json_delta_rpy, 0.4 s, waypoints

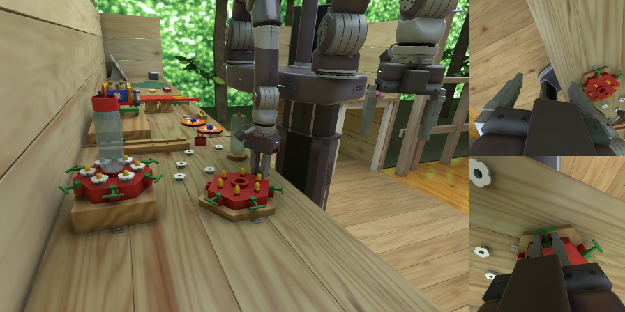R 228 87 54, 0 -1 -100, -13 99 -1, 24. L 236 424 266, 1 0 -100, 57 -82 0, 94. Base. Camera 819 589 405, -64 -67 -37, -73 68 4

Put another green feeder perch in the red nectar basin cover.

{"right": {"position": {"x": 1.4, "y": -3.5, "z": 18.2}, "rotation": {"roll": 0.0, "pitch": 0.0, "yaw": -2.0}}, "left": {"position": {"x": -0.3, "y": -0.3, "z": 0.2}, "rotation": {"roll": 0.1, "pitch": 0.0, "yaw": 0.0}}, "base": {"forward": -0.2, "left": 0.1, "turn_left": 0.0}}
